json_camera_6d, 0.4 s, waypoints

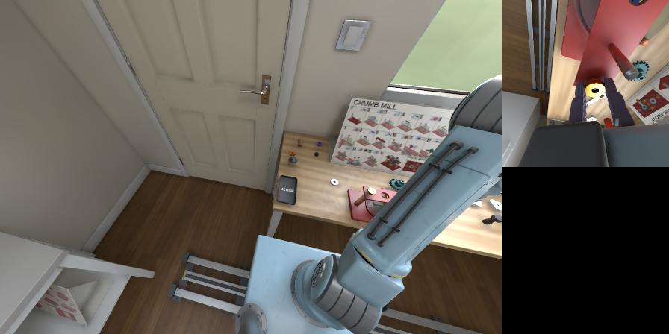R 628 126 564, 1 59 80, -32 -76 56, 26. Base. Camera 660, 0 -60 -80
{"arm": {"position": [0.628, 0.126, 0.564], "rotation": [-0.946, 0.265, -0.186, -0.323, -0.760, 0.564], "gripper": 0.026}, "base": [0.000, 0.000, 0.000]}

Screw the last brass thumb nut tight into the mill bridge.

{"arm": {"position": [0.628, 0.126, 0.566], "rotation": [-0.952, 0.252, -0.177, -0.307, -0.765, 0.566], "gripper": 0.036}, "base": [0.000, 0.000, 0.000]}
